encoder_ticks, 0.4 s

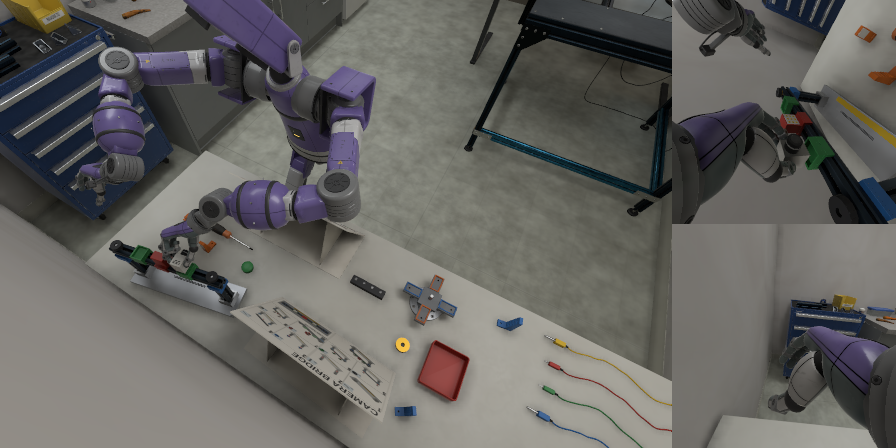R joints 130 45 -122 96 -127 101 -20, 575 -379 254, 45 -29 -84, -22 -95 21, 54, tips 15 12 124, 24 81 125, 6 81 125, -10 40 66. L joints 119 32 -101 99 58 -38 -6, 605 0 252, 63 11 -77, -19 98 -1, 24, tips 15 -28 124, 24 -67 125, 6 -67 125, -10 -43 56. Torso joints 461. Base. Camera 725 544 1063, -45 -25 -85, -50 87 1
3528,2559,655,3141,604,3202,1821,54,15,12,124,24,81,125,6,81,125,-10,40,66,3400,2410,894,3176,2706,1615,1981,24,15,-28,124,24,-67,125,6,-67,125,-10,-43,56,461,0,0,2048

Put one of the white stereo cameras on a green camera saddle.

3528,2559,655,3141,604,3202,1821,54,15,12,124,24,81,125,6,81,125,-10,40,65,3393,2408,893,3174,2703,1613,1986,9,16,-51,116,22,-54,121,5,-55,120,-10,-43,56,461,0,0,2048
